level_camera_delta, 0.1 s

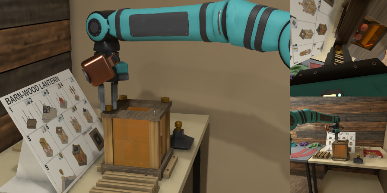R -110 311 1138, 0 100 0, 94 0 34, 23. Camera 518, 0 24 97, 100 2 0

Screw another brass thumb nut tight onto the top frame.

R501500500500565500490
